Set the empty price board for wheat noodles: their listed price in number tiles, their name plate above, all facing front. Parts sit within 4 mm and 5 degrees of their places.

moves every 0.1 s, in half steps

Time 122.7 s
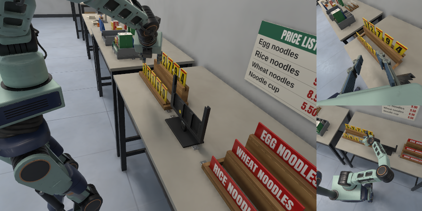C532 R497581472506569572600499493049e446498352

R487528606498474499492e586516575
R488532605496476501500e585524580
R491534600496478501493
R495542599498476501500
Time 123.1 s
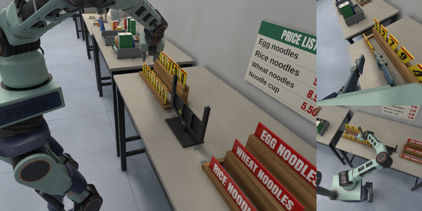C532 R495588495491570570599500513036e465504370

R498552594498474501500
R506558586498474499500
R508560573498474499500
R509550552498480501500
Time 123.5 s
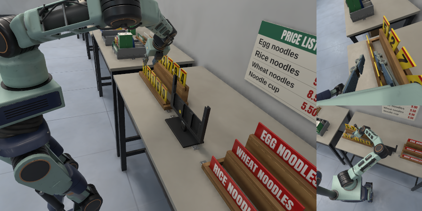C532 R496600513477572566595501532036e479518389

R507534531498488501500
R504516513499496498500
hold
hold
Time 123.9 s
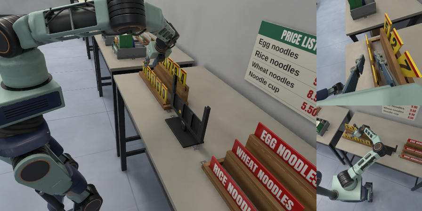C532 R497603516475572565593501536036e482523395

hold
hold
R500510506
R498520515500500500497
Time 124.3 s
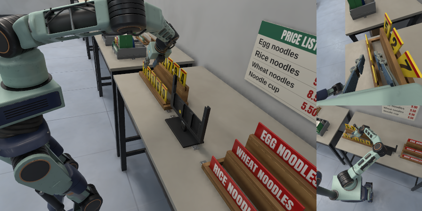C532 R497605516475572565594500535036e482523395

R494530523
R493532527502500499500
R494528523
R496522516
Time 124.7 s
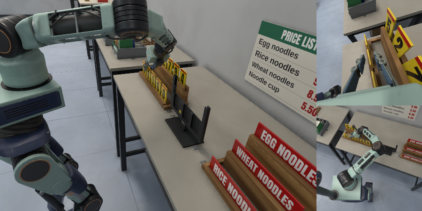C532 R495611522475571565593500536033e484527400

hold
R499504502
R500500500
R500500500500500500467
hold
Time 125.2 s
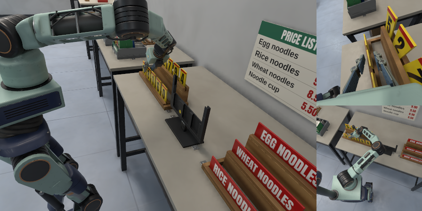C532 R495612522475571565593500536032e484528401

hold
hold
hold
hold
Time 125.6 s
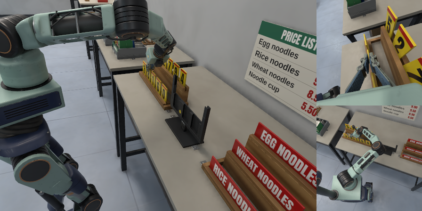C532 R495612522475571565593500535004e484528401

hold
hold
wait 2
R500480500
R499460498
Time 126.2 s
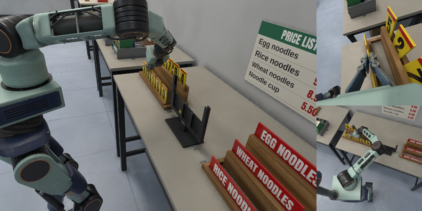C532 R495611522475571565594500535004e484527401

R496440495e490466486
R488432487e485460477
R472442460e478454452
R458460433e471458429
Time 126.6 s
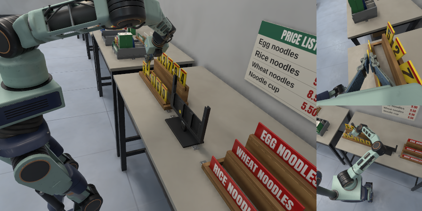C532 R492598518476572565594500535004e480518395

R472470410e467472412
R496478399e465490408
R520482395e467502412
R532482395e467510420
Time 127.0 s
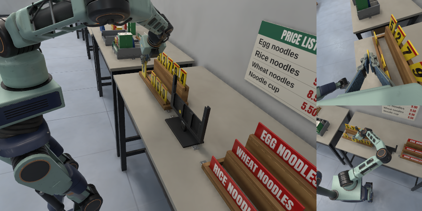C532 R490592497476572566594499535004e473513376

R537484398e467512428
R540484399e465510435
R541484397e465508441
R541482397e466512445
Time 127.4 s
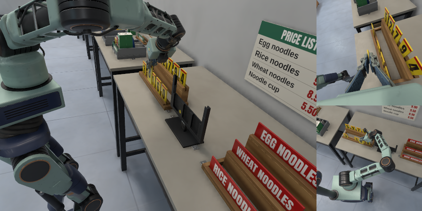C532 R498589474476572565594500535004e465515361

R540482399
R540484399
R541484397
R541484397
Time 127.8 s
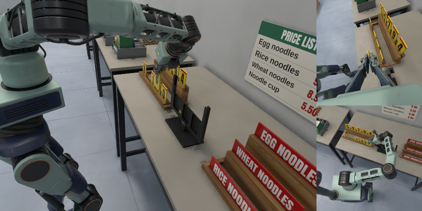C532 R507585452476571566594500535004e458517351

R543484402
R549484409e495498495
R561490445e521500521
R574496483
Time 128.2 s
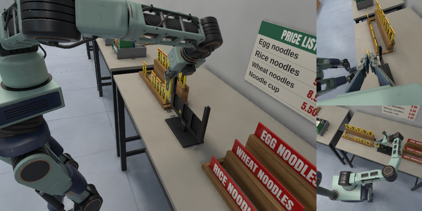C532 R518581434475571566593499536004e457518350

R564502513
R543504521
R521502515
hold
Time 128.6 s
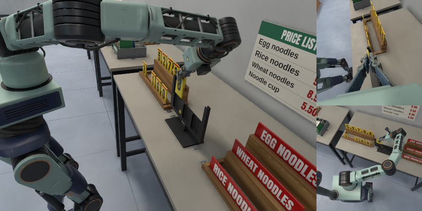C532 R528581436475572565593500536004e465521358

hold
R500500500
R501502502
R499508504
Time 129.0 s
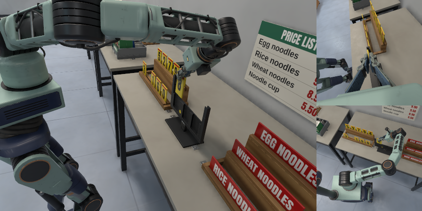C532 R528581436475572565593499536004e464521358

R498516507
R498520507
R499522502e500500500
R500534500e504498505
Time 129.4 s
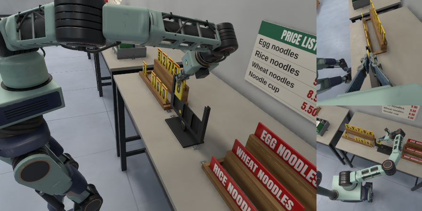C532 R528585438475571565593500536004e465522358

R500546500e503506503
R500552500e505510505
R500550500e506506507
R500538500e504504505
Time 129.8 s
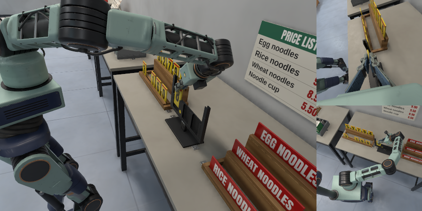C532 R528596438475571566593499536004e467523359

R501524498e503504503
hold
R500502500
hold
hold
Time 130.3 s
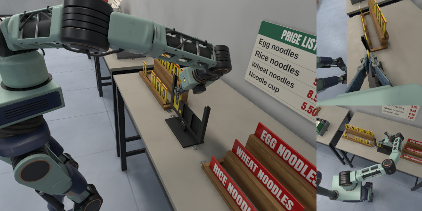C532 R528599437476572565593499536004e467524360

R500502500500500500522
hold
hold
R500498500
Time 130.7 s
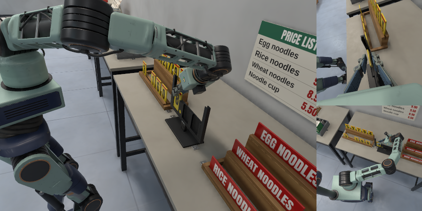C532 R528599437476572565593499536026e467524359

hold
hold
hold
hold
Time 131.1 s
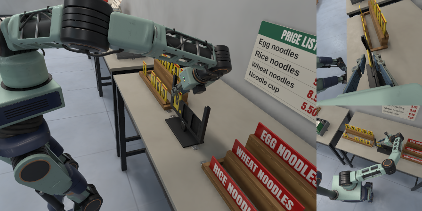C532 R528599437476572565593499536028e467524359

R500482500
R500458500500500500504
R500430500499500498500
R501410504498500499508
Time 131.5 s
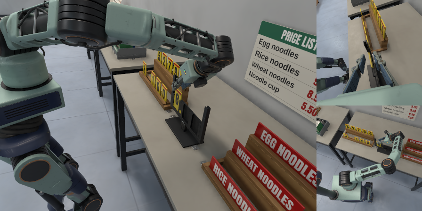C532 R528590437476572565593499536032e466519360

R501402518
R504406543498500501500
R504434572
R505466598498500499500
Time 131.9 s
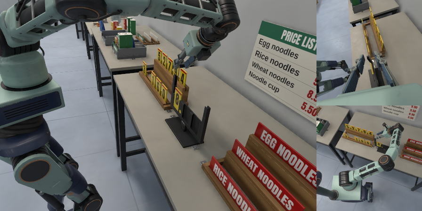C532 R528572446476573564593499535036e465509366

R508494608
R508512610
R509530605500500500500
R509540604498500499500
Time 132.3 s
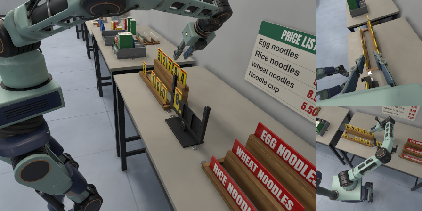C532 R530573470476574563593500536036e473510380

R508546593
R505546584
R505538563
R504528543
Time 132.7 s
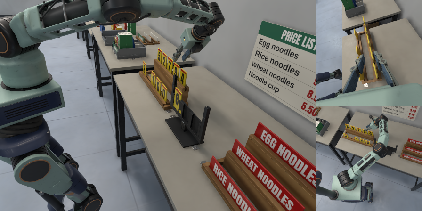C532 R531582488476575562593500536036e479516392

R502512520
hold
hold
hold
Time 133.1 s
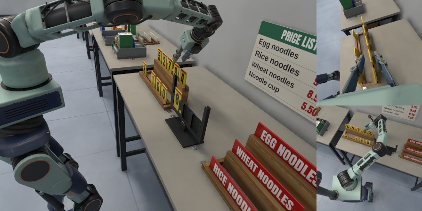C532 R531584491477575562593499536036e480517393

R497510505
R497522511499500498497
R494536516
R493540519
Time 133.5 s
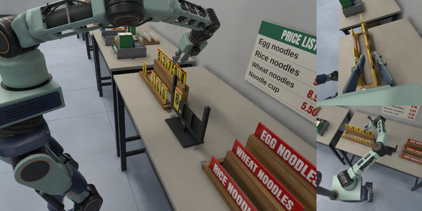C532 R530588493477575562593499536033e481518394

R494534516
R495524512
R496514507
R499504502
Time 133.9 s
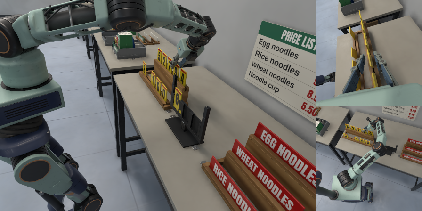C532 R529594496477575562593499536033e482521395

hold
R500498500500500500467
hold
R500500500
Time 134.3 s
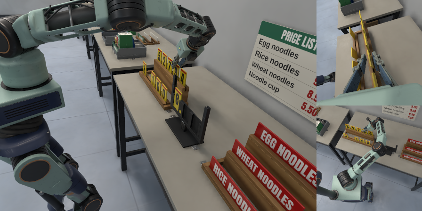C532 R529594496477575562593499536018e482521395

hold
hold
hold
hold
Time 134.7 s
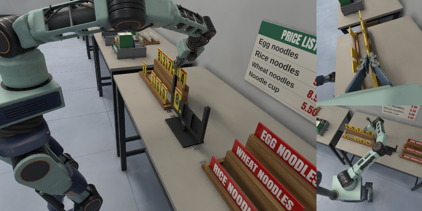C532 R529594496477575562593499536004e482521395

hold
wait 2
R502482499
R499460498
R496440495
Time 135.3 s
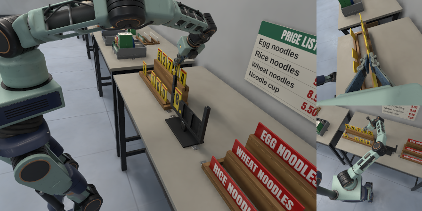C532 R529590495477575562593499535004e481519395

R494434487
R486442458
R480460429
R495478408501500502500
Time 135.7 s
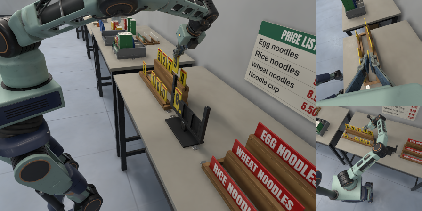C532 R526578487478575562594498535004e476510388

R517496399
R531504398
R537506396
R538506400
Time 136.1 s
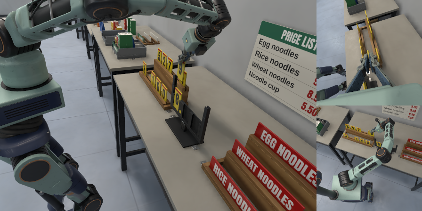C532 R532578465477575562594499535004e473512377

R540508399
R538508400
R535508398
R522508402
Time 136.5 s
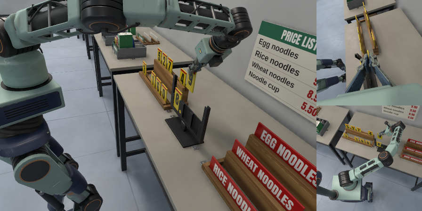C532 R540579442477575562594499535004e473518372

R506508405
R486506415
R472504423
R471502442
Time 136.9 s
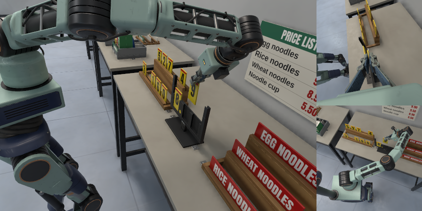C532 R538581423478575562594499535004e468518364

R477502463
R487502483
hold
hold
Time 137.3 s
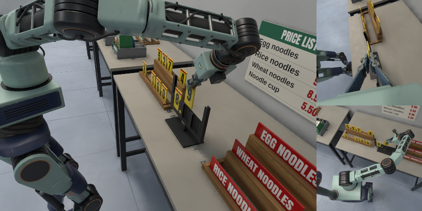C532 R535581418478575562594499535004e465517360

hold
R502510499
R502518499
R500522500502500499500
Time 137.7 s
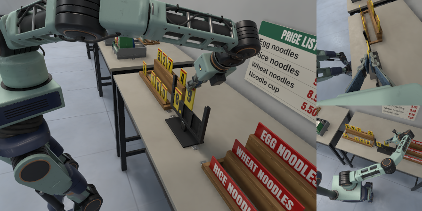C532 R535583418477575562593499535004e466519360

R500522500
R500534500
R500546500
R500552500
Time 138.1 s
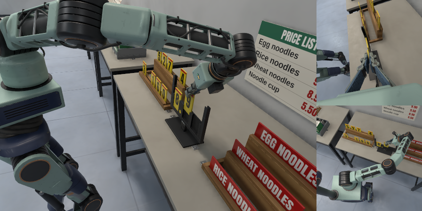C532 R535590418477575562593499536004e466522359

R499552498
R500538500
R500522500
R500510500
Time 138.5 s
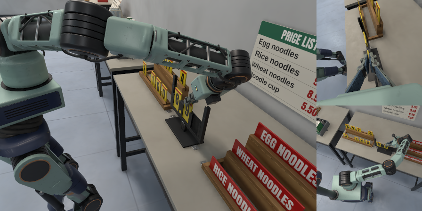C532 R535599418478575563594498535004e467527358

hold
hold
R502502499500500500522
hold
